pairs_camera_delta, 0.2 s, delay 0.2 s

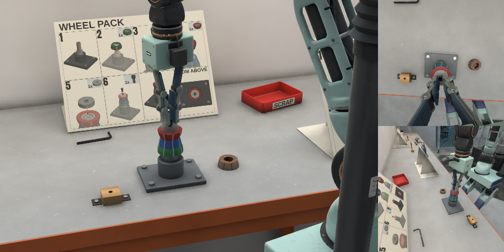R -43 -25 1396, 1 90 43, 82 -25 51, 11. Camera 734, -1 -90 -43

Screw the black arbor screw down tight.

position x=+1 y=+0 z=+1 rotation rx=+0.7 ry=+46.4 rz=+22.2 grip=-11
